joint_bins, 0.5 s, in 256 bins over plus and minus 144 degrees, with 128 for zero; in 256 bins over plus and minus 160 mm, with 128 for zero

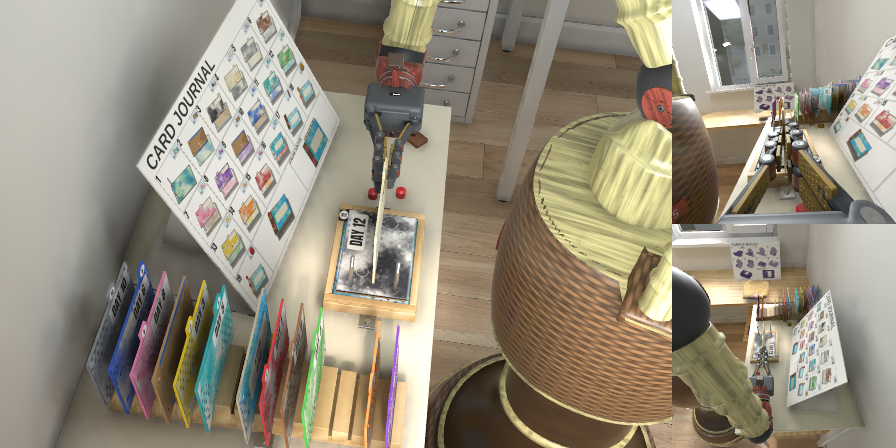R joints 23 42 42 89 49 94 8, 383 80 896, -31 95 0, 95 31 -5, 2. Torso joints 224. Camera 99 953 1876, 24 -59 -77, -90 -43 5

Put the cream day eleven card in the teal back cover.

128 126 124 133 128 126 164 0 128
